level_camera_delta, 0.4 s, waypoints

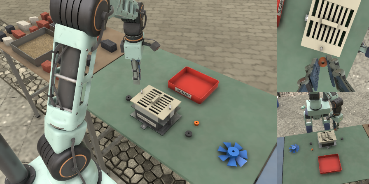R -42 630 766, -1 100 0, -15 0 -99, 18. Base. Camera 812, -4 68 73, 100 6 0

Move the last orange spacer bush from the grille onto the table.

R427606508499506499490
